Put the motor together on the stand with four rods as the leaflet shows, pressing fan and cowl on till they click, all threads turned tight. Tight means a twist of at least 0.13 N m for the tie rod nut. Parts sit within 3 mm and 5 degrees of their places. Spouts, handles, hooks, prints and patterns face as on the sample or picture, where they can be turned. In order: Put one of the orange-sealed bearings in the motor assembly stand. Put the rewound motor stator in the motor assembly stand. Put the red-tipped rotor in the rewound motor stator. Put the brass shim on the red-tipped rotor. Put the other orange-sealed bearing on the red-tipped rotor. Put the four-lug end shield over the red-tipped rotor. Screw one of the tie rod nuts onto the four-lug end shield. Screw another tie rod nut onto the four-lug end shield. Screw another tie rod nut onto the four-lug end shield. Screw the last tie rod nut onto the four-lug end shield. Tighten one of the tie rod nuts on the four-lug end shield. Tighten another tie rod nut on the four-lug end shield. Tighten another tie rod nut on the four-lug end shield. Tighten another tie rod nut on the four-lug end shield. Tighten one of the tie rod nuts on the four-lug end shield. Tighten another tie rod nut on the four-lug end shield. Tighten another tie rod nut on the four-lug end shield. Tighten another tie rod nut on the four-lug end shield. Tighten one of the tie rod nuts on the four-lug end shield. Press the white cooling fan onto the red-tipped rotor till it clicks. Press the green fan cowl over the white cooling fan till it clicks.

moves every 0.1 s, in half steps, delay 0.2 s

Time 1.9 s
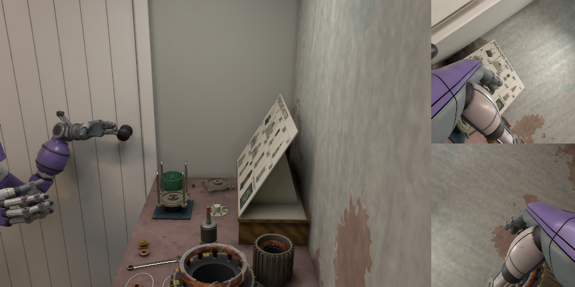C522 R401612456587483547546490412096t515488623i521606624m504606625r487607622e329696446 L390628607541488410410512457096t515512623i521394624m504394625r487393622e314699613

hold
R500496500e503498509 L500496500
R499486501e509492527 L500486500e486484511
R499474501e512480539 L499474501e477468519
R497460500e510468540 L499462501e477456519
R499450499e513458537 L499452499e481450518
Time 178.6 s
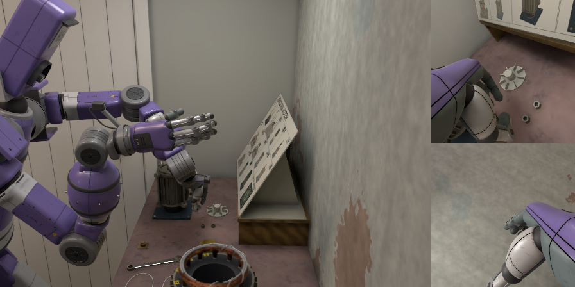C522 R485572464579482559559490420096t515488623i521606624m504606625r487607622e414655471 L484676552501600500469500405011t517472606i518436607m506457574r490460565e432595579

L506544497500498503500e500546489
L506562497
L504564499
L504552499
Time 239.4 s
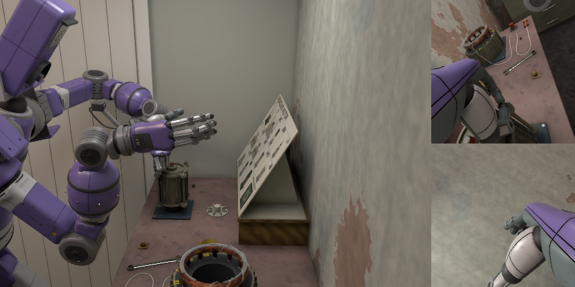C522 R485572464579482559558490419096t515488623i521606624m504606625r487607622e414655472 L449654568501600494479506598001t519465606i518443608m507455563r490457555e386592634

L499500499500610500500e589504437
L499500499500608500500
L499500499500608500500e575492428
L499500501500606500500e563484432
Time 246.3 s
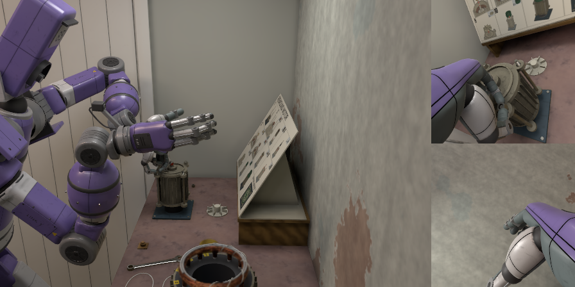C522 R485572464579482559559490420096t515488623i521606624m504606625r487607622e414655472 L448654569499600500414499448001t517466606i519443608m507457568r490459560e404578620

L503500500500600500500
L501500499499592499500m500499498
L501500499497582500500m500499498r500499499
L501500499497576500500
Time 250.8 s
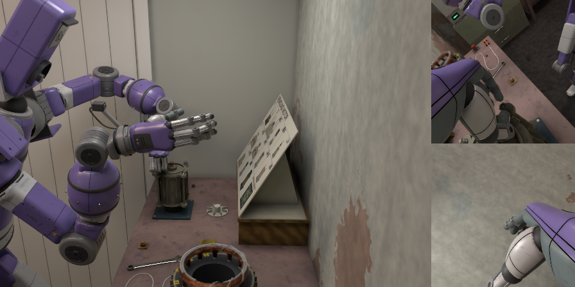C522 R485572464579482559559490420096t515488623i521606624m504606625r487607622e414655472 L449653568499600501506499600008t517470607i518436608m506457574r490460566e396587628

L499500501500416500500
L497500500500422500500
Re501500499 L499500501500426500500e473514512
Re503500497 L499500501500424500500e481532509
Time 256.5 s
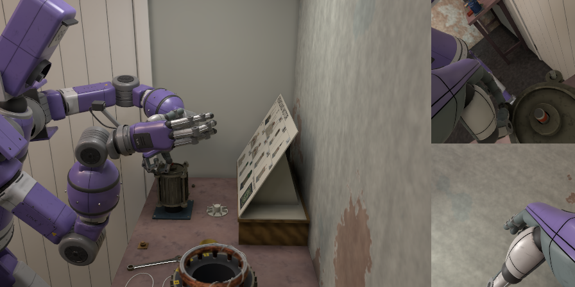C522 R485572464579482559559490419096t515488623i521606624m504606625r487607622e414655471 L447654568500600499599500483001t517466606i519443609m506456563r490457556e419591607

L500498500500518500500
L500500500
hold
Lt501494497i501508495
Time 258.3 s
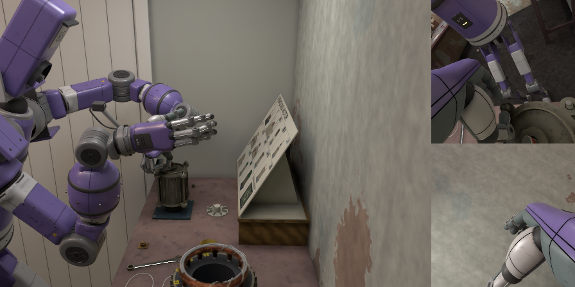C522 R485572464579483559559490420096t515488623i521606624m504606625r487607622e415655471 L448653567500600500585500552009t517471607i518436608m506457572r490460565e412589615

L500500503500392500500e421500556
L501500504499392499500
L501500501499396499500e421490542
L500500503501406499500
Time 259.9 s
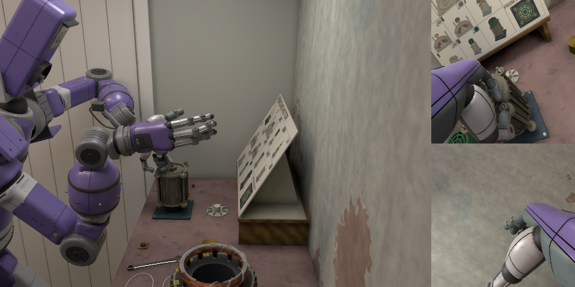C522 R485572464579483559558490419096t515488623i521606624m504606625r487607622e415655472 L448653569499600499403499478009t517471607i518436608m506457574r490460566e391590631

L497502497503390503500e588480419
L497504497503394503500e573452417
L499498499503408503500e550442431
L497498500503428503500e530450450
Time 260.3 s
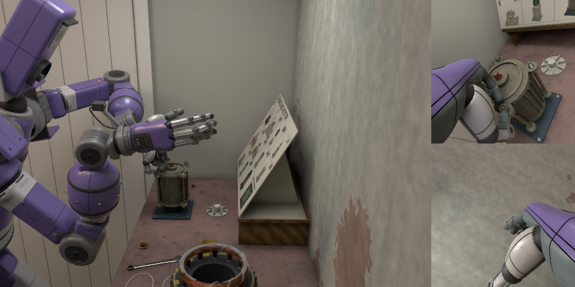C522 R485572464579483559558490419096t515488623i521606624m504606625r487607622e414655472 L447653569500600498449499414009t517471607i518436608m506457574r490460566e410588617

L497498500501456501500e515466469
L500500500
hold
hold
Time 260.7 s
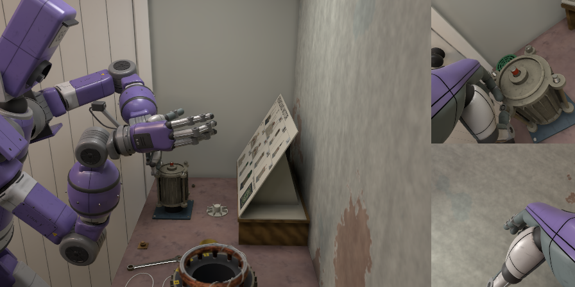C522 R485572464579482559558490419096t515488623i521606624m504606625r487607622e414655472 L447653569500600500500500400009t517471607i518436608m506457574r490460566e418578605

Lt500499500i500502500
L500502500t500495500i500505500
Li500505500
L500504500i500506500
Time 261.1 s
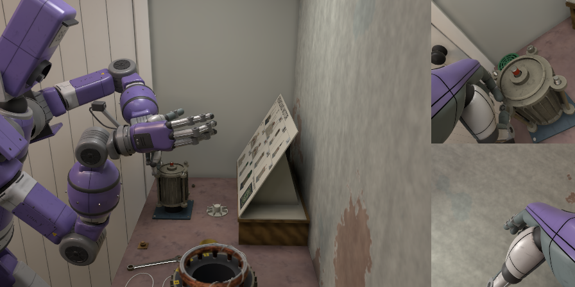C522 R485572464579482559559490420096t515488623i521606624m504606625r487607622e414655472 L447653569500600500501500400008t517470607i518437608m506457574r490460566e418578605

L500504500t500502500i501506500
L499504501500504500500i501506499
L501502501500522500500t500500499i500502499
L501502501500546500500t501495497i501503497m500500498r500499498
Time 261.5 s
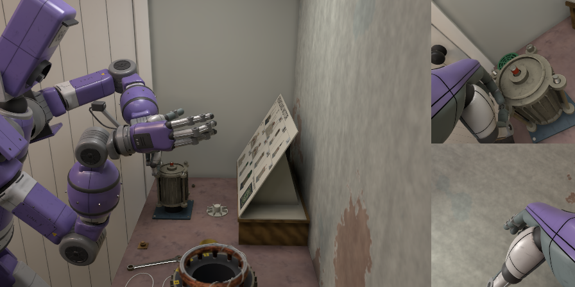C522 R485572464579482559559490420096t515488623i521606624m504606625r487607622e414655472 L447653569500600500501500400003t517468607i518443609m506457574r490460566e418578605

L503500500500574500500t501491496i501505496m500500497r500500497
L501500501500596500500i501506496m500500497r500500497e456488547
L503500503499606499500t501492497i502508496m500500497r500500497
L503500500497608500500i502508496m500500497r500500497
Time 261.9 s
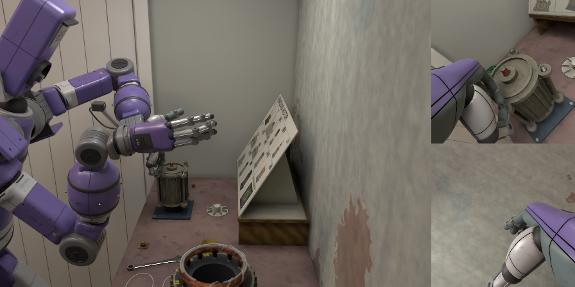C522 R485572464579482559559490420096t515488623i521606624m504606625r487607622e414655472 L447654569499600500460500408001t518467606i519443608m507457572r490460563e415578609

L503500500499608501500m500500497r500500497e406530587
L503500500500610500500m500500497r500500497e396548582
L503500500499608499500
L501500499499604499500m500500497r500499498
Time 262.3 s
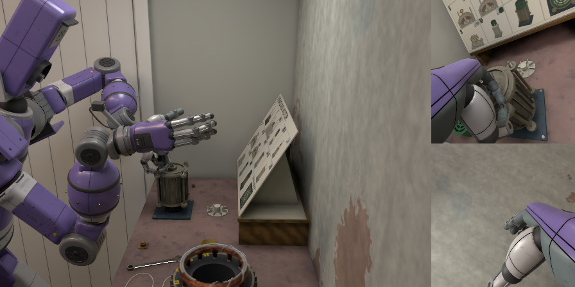C522 R485572464579483559559490420096t515488623i521606624m504606625r487607622e414655472 L448654569499600500406499465001t517466606i520443608m507456568r490460560e399579624

L501500499500594500500
L501500499500584500500m500500497r500499498
L501500499499578501500e484494504
Re497500500 L501500499499574501500
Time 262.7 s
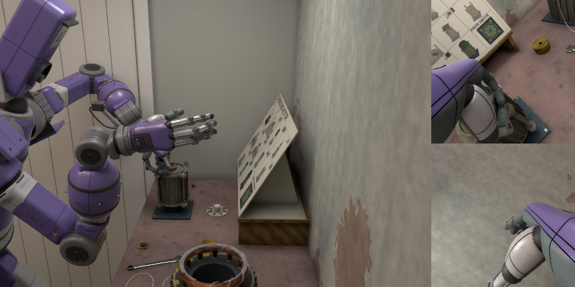C522 R485572464579483559559490420096t515488623i521606624m504606625r487607622e415655471 L448654569499600501407499536001t517466606i520443608m507456565r490459557e382586635

L501500499499574499500m500499499r500498499e511512500
Re508504500 L501502499500576500500e517534498
L501500499500582500500e533540491
L500500497500592500500
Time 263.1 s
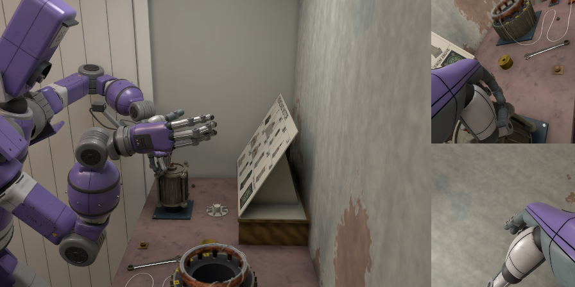C522 R485572464579483559559490420096t515488623i521606624m504606625r487607622e414655471 L449654569499600500439500579001t518466606i520443608m507456563r490457556e381587635

L499502499500600500500
L499502499500606500500
L497502497500610500500e585508450
L499500499500608500500
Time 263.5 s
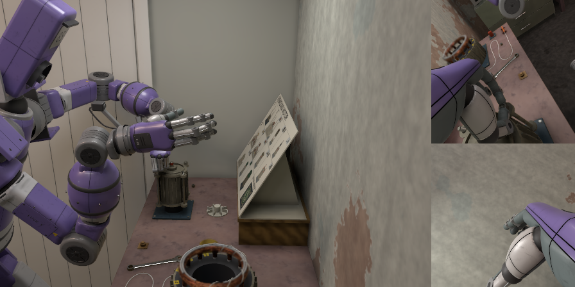C522 R485572464579483559558490419096t515488623i521606624m504606625r487607622e415655472 L449654568500600500504500600001t518466606i520443608m507455563r490456555e390593632

L497500500501610501500e581500437
L497500500501608501500e570488437
L496500501503610500500
L496500501503612500500e554490441
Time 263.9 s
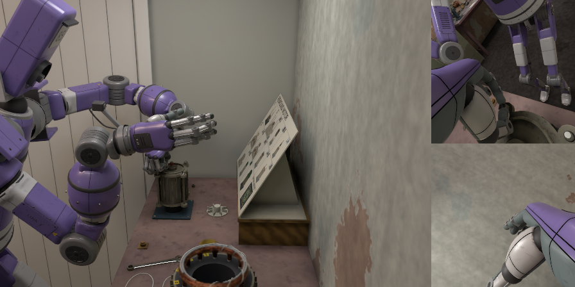C522 R485572464579482559558490419096t515488623i521606624m504606625r487607622e414655472 L448654567500600499574501567001t518466606i520443608m507455563r490456555e407594621

L497500503503608500500
L497500503503608500500e534472451
L500500503500592500500e524464461
L500500503500570500500
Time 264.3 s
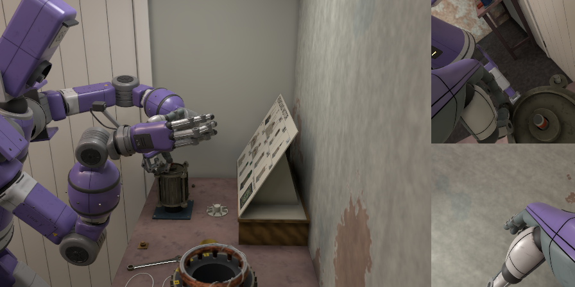C522 R485572464579483559559490419096t515488623i521606624m504606625r487607622e414655472 L447654568500600499600500493001t518466606i520443608m507455563r490456555e418592609

L500500503500540500500
hold
hold
Lt502494497
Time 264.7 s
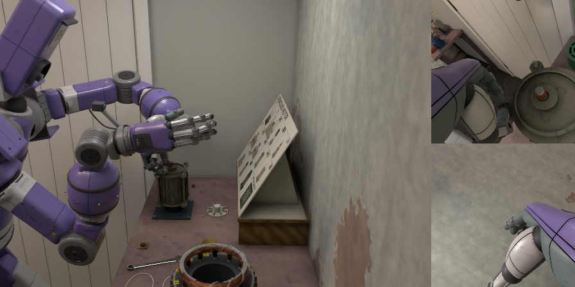C522 R485572464579482559559490420096t515488623i521606624m504606625r487607622e414655472 L447654568499600499587500451001t517466606i520443609m507455563r490456555e421587604

L500498500t501498499i500503498
L500496500t500501500i500499500
L500494500500496500500
L500496500500476500500t500502500i500498500
L501498499500452500500t500503500i500497500
L501500499500426500500t500505501i499493500m500501504r500502503e490506518
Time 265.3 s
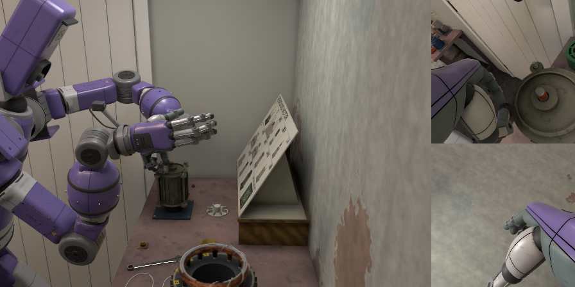C522 R485572464579482559559490420096t515488623i521606624m504606625r487607622e414655472 L447653568499600499588500452003t518467606i520442609m507455563r490456555e421587604

L503500500500404500500t500502500i499495499m500501507r500501505
L503500500500394500500i499497499m500501507r500501505e471508542
L503500500500390500500m500500506r500501506
L503500500500390500500i499500500m500500504r500501505e450502555
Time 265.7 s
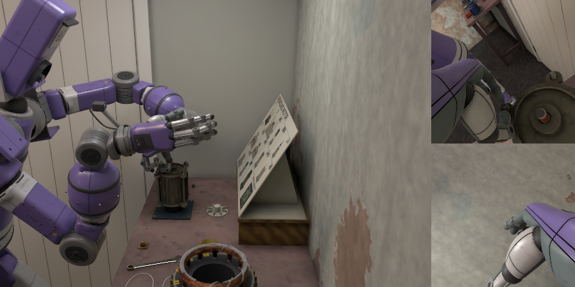C522 R485572464579483559559490420096t515488623i521606624m504606625r487607622e414655472 L447653568500600500600500501009t518471607i519437608m507457567r490458558e418589608

L503500500500394500500m500500503r500501504
L501500501500392500500e429500562
L501500501497392500500r500501501
L501500501499392499500e415494556
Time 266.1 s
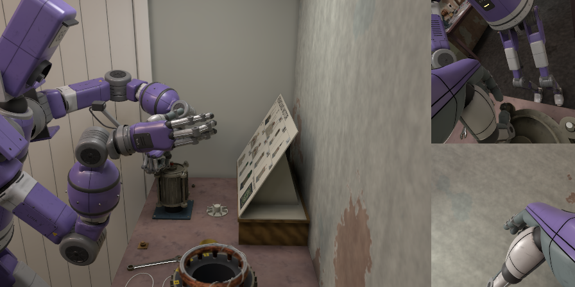C522 R485572464579482559559490420096t515488623i521606624m504606625r487607622e414655472 L448653568500600501568500573009t518470606i518436608m507457573r490459565e408589620

L500500503500392500500
L500498503500402500500
L500500503500406500500
L500500500499412499500e450488520
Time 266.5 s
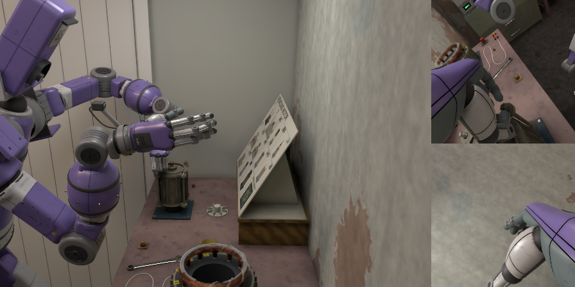C522 R485571464579482559559490420096t515488623i521606624m504606625r487607622e414655472 L449653568499600501494499600009t518470606i518436608m507457574r490460566e391588631

L497500500499420499500
L497500500500426500500e474506508
Re507500499 L499500501500424500500e487526507
L500500503500418500500
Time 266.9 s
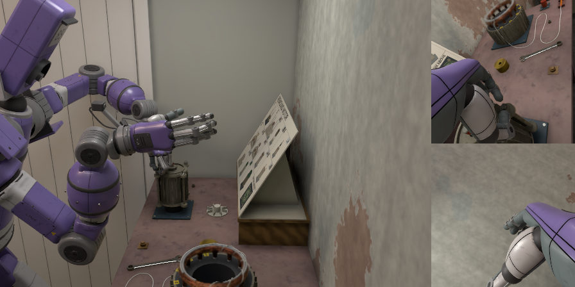C522 R485572464579482559559490420096t515488623i521606624m504606625r487607622e413655472 L448653569499600500435499576009t518470606i518436608m507457574r490460566e380587635

L503498503500414500500
L501500501500406500500
L500500500501398499500
L500500500501394499500
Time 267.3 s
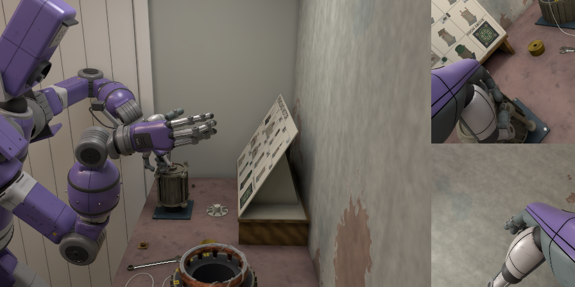C522 R485572464579482559559490420096t515488623i521606624m504606625r487607622e414655472 L448653569499600500404499528009t518470606i518436608m507457574r490460566e380590635

L499500501500392500500e602488439
L499500501501390501500
L499500501503392503500e591492427
L497502497503392503500e583472419
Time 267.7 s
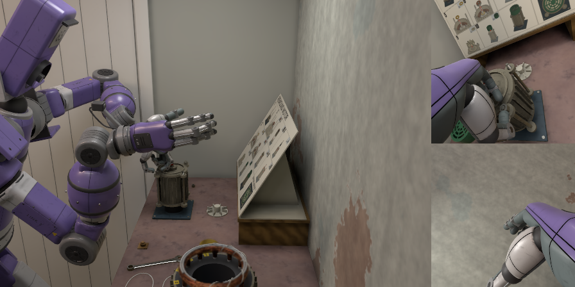C522 R485572464579483559558490419096t515488623i521606624m504606625r487607622e414655472 L448653569500600498412499452009t518470606i518436608m507457574r490460566e398589627

L497500497503394503500e567442417
L499498499503412503500e544440433
L499498499501434501500e527458453
L497500500501466501500
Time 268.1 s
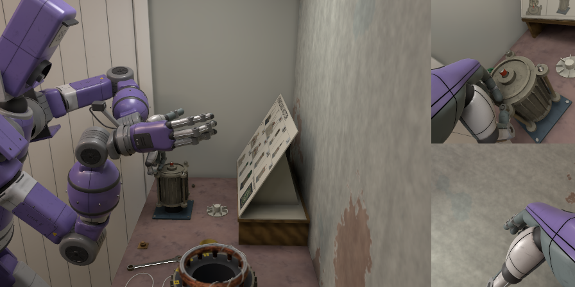C522 R485572464579483559558490419096t515488623i521606624m504606625r487607622e414655472 L447653569500600499471499404009t518470606i518436608m507457574r490460566e415583611

L500498500500488500500
L500500500500498500500
hold
Lt500497500i500503500
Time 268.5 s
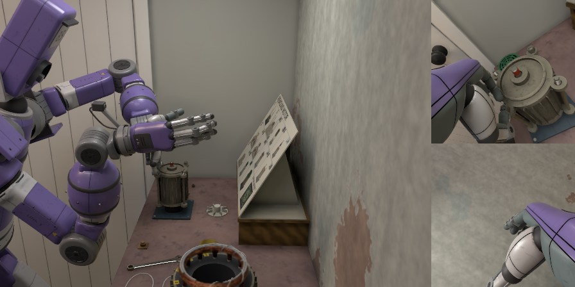C522 R485572464579483559559490420096t515488623i521606624m504606625r487607622e414655472 L447652569500600500502500400009t518470606i518436608m507457574r490460566e418578605

L500502500t500495500i501505500
Li501505500
L500504500i501505500
Lt500503500i500505500
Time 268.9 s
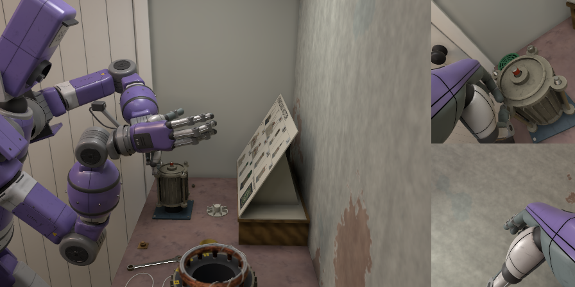C522 R485572464579482559559490420096t515488623i521606624m504606625r487607622e414655472 L447653569500600500502500400004t518467606i518439608m507457574r490460566e418578605

L501504501i500505500
L501504501500504500500t500500499i500501499
L500504500500522500500t501496498i501503497m500500499r500500499e494492506
L500502500500546500500t501494498i501503497m500500497r500500497
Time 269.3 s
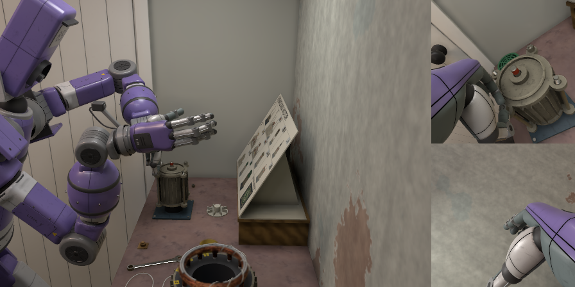C522 R485572464579483559559490420096t515488623i521606624m504606625r487607622e414655472 L447653569500600500501500400003t517469606i518444608m507457574r490460566e418579605

L501500501500576500500t500495498i501505497
L503500503500598500500t500495498i501507497m500500497r500500497e455490551
L503500503500606500500t500494498m500500497r500500497
L503500500497608500500t500494497i501508497m500500497
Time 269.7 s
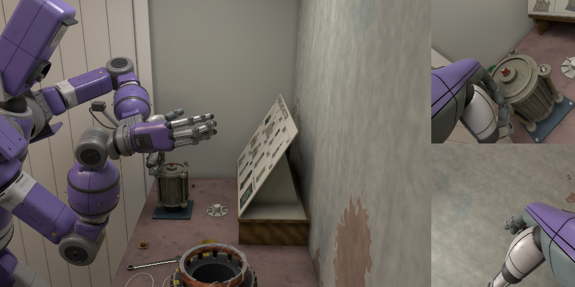C522 R485572464579482559559490420096t515488623i521606624m504606625r487607622e414655472 L447654569500600500460500408001t518466606i519443607m507457571r490460563e415577609

L503500500497608500500t500493496m500500497r500500497e404536588
L503500500499608499500e397552581
L503502500501608499500m500500497r500499497
L503502500500602500500
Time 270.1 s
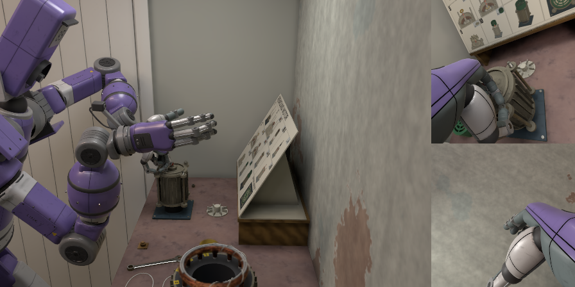C522 R485572464579483559559490420096t515488623i521606624m504606625r487607622e414655472 L448654569499600499406499465001t518466606i518443608m507457567r490460559e399579624

L500502500499592501500
Re499500501 L500502500497582500500m500499498r500499499e461500515
L500502500497578500500
L501500499499574499500
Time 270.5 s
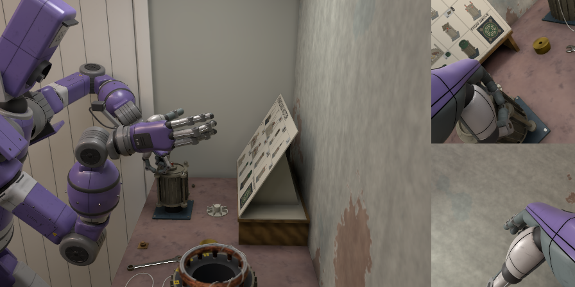C522 R485572464579483559559490420096t515488623i521606624m504606625r487607622e414655472 L448654569499600501407499535001t518466606i518443608m507457565r490459557e382586635

Re500500500 L503500500500570500500m500499499r500499499e508518500
L503500500500570500500e517534498
Re500500500 L501500499500580500500e530540494
L501500499499590501500
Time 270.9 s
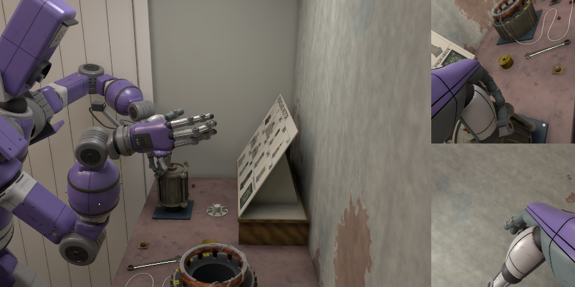C522 R485572464579483559559490420096t515488623i521606624m504606625r487607622e414655472 L449654568499600500438499579002t518466606i518443608m507455563r490458556e381586635

L501502499499598501500
L500502497499606501500
L499502499500610500500e582506453
L499502499500612500500t499494497i502509495
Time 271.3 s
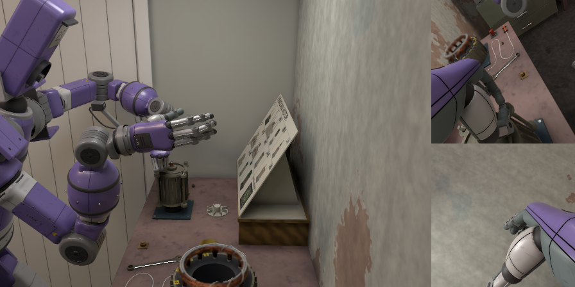C522 R485572464579482559558490419096t515488623i521606624m504606625r487607622e414655472 L448653568500600500501500600002t518466606i518443609m507455563r490457556e390592632

L499502499500610500500e578500440
L499502499501610501500e574496435
L497502500501610501500e565488435
L497502500501610501500
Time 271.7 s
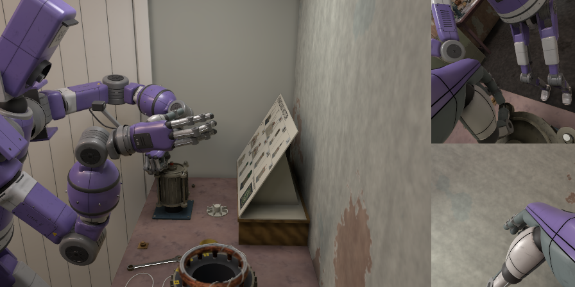C522 R485572464579482559558490419096t515488623i521606624m504606625r487607622e414655472 L448653568500600499573500569002t518466606i519443609m507455563r490457556e406594621

L499502501503608500500e541486447
L499502501501610499500
L499502501501596499500e524470464
L499500501503570500500
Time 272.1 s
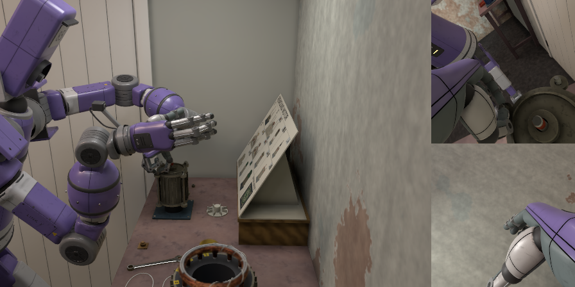C522 R485572464579482559558490419096t515488623i521606624m504606625r487607622e414655472 L447654568500600499600500494002t518466606i519443609m507455563r490457556e417591609

L500500500503542500500
hold
hold
hold
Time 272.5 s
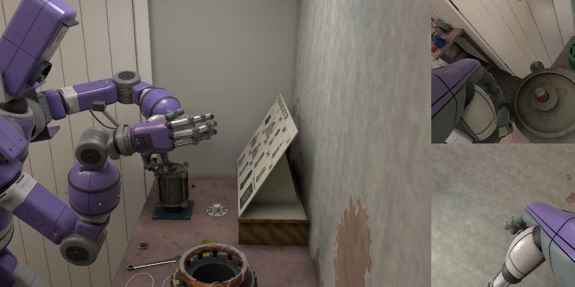C522 R485572464579483559559490420096t515488623i521606624m504606625r487607622e415655472 L447654568499600499588500452002t518466606i519443609m507455563r490457556e421587604

L500500500i501507495
L500498500t500498499i500503498
L500496500t500501500i500499500
L500494500500498500500
L500496500500478500500t500502500i500498500
L501498499500454500500t500503500i500497500m500500501r500500501e494500508
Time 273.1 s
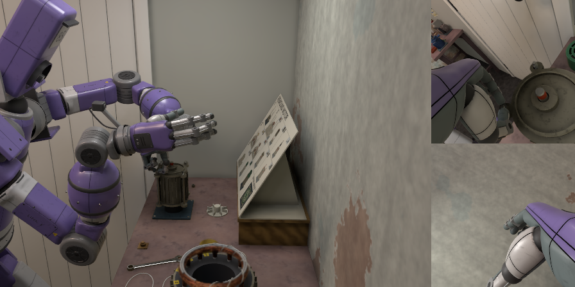C522 R485572464579483559559490420096t515488623i521606624m504606625r487607622e415655472 L447653568500600500588500452002t518466606i519443608m507455563r490457556e421587604

L503500500500424500500t500504500i499493499m500501505r500502505
L503500500500404500500t500502500i499495499m500502507r500501505e479506531
L501502499500394500500m500502508r500501505
L503500500500396500500m499500506r500501505e459506550
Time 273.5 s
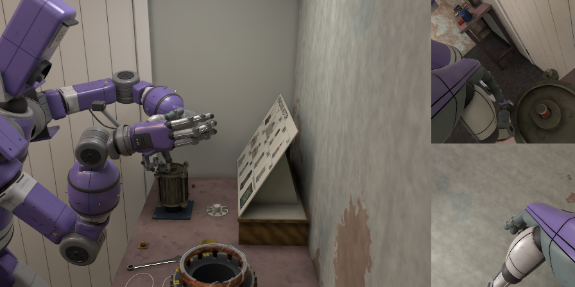C522 R485572464579482559559490420096t515488623i521606624m504606625r487607622e414655472 L447653568500600500600500493008t518470606i518438608m507456566r490459559e419588606

L503500500499394501500r500501505
L503500500500392500500m500499502e440502559
L501500501500392500500
L501498501499396499500m500500501e425496557
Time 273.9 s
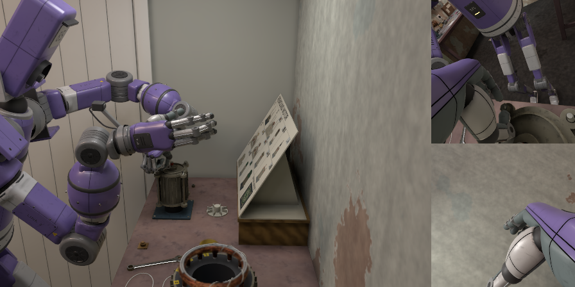C522 R485572464579482559559490420096t515488623i521606624m504606625r487607622e414655472 L448653568500600500575500566009t518470606i518436608m506456573r490460565e411589616

L501500501499394499500m500500501
L500500503500394500500
L500500503500402500500e425490538
L500500503499406499500
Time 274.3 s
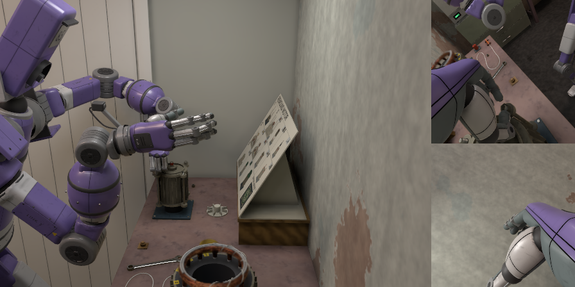C522 R485572464579482559559490420096t515488623i521606624m504606625r487607622e414655472 L449653568499600500506500600009t518470606i518436608m506456574r490460566e395589628

L500500503499414499500
L499500501500422500500
L499498499500426500500e474508508
L500500500500432500500
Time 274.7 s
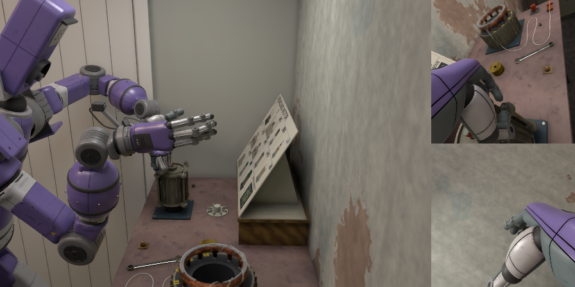C522 R485572464579483559559490420096t515488623i521606624m504606625r487607622e413655472 L449653569500600500442500582009t518470606i518436608m506456574r490460566e382587635

L500500503500438500500
L501496501499458499500
L503500500500482500500
hold
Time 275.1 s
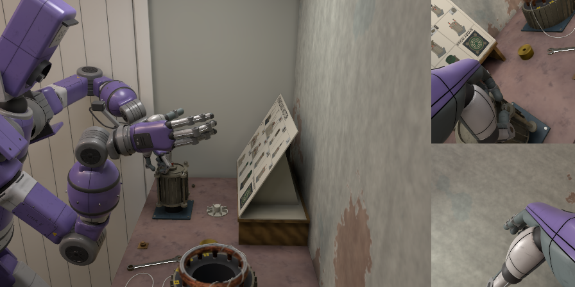C522 R485572464579482559559490420096t515488623i521606624m504606625r487607622e414655472 L448653569499600500412500547009t518470606i518436608m506456574r490460566e379589636

L500500500500500500500
hold
Lt500499500i500501500
L500502500500502500500t500495500i501505500
